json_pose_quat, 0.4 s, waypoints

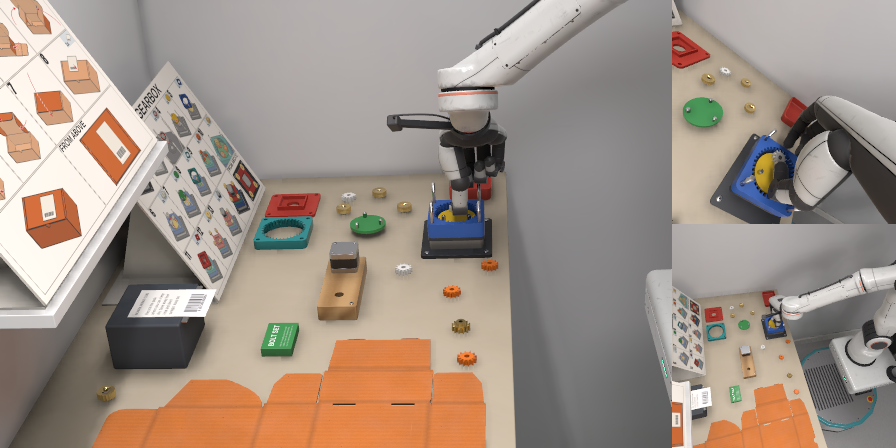R 468 -270 852, 0 -2 -100, 0 -100 2, 14, tips 24 41 154, 24 92 156, 9 62 105, -14 57 94, -30 55 84. Base. Camera 423 1433 1677, 13 -89 -44, -99 -11 -9
{"arm": {"position": [0.468, -0.270, 0.852], "rotation": [0.008, 1.000, 0.002, 0.002], "gripper": 0.014, "thumb": [0.024, 0.041, 0.154], "index": [0.024, 0.092, 0.156], "middle": [0.009, 0.062, 0.105], "ring": [-0.014, 0.057, 0.094], "little": [-0.030, 0.055, 0.084]}, "base": [0.000, 0.000, 0.000]}

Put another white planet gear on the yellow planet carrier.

{"arm": {"position": [0.476, -0.278, 0.892], "rotation": [0.008, 1.000, 0.013, 0.003], "thumb": [0.024, 0.041, 0.155], "index": [0.024, 0.092, 0.157]}}
